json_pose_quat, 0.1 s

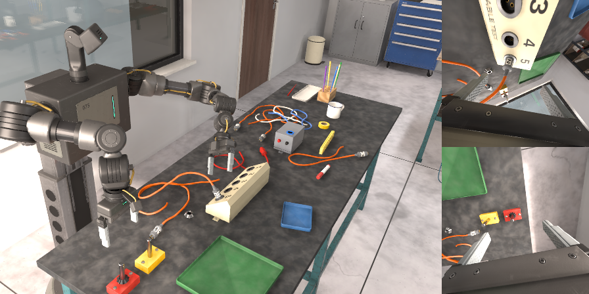R 565 -386 289, 0 0 -100, 0 -100 0, 110. L 571 194 166, 31 -65 -70, 82 -18 54, 110. Base. Camera 1205 -1029 1091, -40 76 -51, 87 48 4
{"right": {"position": [0.565, -0.386, 0.289], "rotation": [0.000, 1.000, 0.000, 0.000], "gripper": 0.110}, "left": {"position": [0.571, 0.194, 0.166], "rotation": [0.386, 0.766, 0.512, -0.053], "gripper": 0.110}, "base": [0.000, 0.000, 0.000]}

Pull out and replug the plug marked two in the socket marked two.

{"right": {"position": [0.564, -0.386, 0.289]}, "left": {"position": [0.573, 0.183, 0.169], "rotation": [0.386, 0.779, 0.492, -0.043]}}
